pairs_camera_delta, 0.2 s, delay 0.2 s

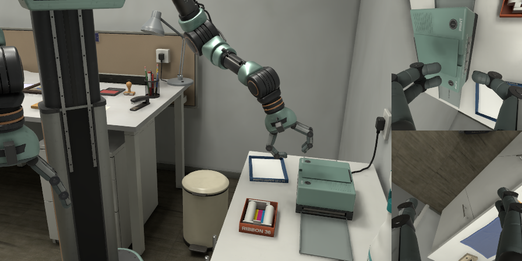R -296 131 652, 0 93 35, 87 -17 46, 126, tips 0 -75 146, 12 74 147, -12 74 147. L 292 70 1132, 44 87 21, -86 35 37, 44, tips 0 31 130, 12 -30 130, -12 -30 130. Camera 607, 0 -94 -35

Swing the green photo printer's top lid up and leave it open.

R: position x=+0 y=+0 z=+0 rotation rx=+0.0 ry=+0.0 rz=-0.1 | L: position x=+32 y=+36 z=+8 rotation rx=+0.0 ry=+0.4 rz=+0.2 grip=-1 thumb thumb_x=+0 thumb_y=+0 thumb_z=+0 index index_x=+0 index_y=+1 index_z=+1 middle middle_x=+0 middle_y=+1 middle_z=+1
